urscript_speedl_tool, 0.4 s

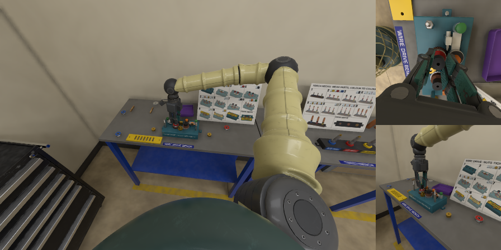R -81 588 636, 0 100 0, 39 0 92, 25. Base. Head -35 45. Camera 702, 0 71 71, 100 0 0

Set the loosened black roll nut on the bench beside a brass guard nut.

speedl(in_tool([0.073, 0.005, -0.087, 0.00, -0.01, 1.26]), a=5)
rq_move(214)
set_base([0.000, 0.000, 0.000])
set_head([0.00, 0.00])
